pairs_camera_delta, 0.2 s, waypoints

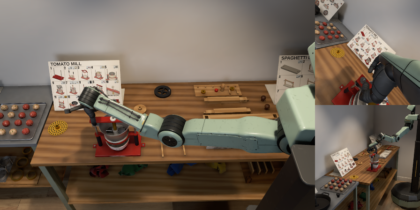R -308 52 1217, 1 70 72, -27 -69 67, 21, tips 22 28 129, 22 84 131, 8 53 89, -13 49 80. Base. Camera 1948, -2 -70 -72

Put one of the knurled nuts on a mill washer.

position x=+0 y=+0 z=+0 grip=+22 thumb thumb_x=+1 thumb_y=-21 thumb_z=+19 index index_x=-3 index_y=+25 index_z=+19 middle middle_x=+0 middle_y=+0 middle_z=+0 ring ring_x=+0 ring_y=+0 ring_z=+0
